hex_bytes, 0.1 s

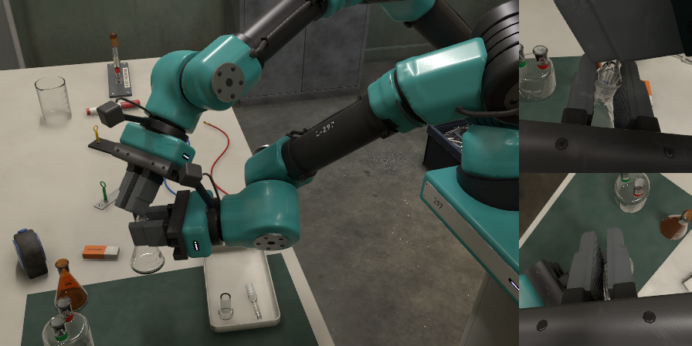R -168 476 595, -37 68 -63, -87 -1 50, 8. L -162 528 605, -99 13 3, 3 0 100, 19. Camera 691, 1 58 82, 100 -2 0

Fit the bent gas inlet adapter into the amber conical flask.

81C8007E6800800800FFF800800800800800800FFF
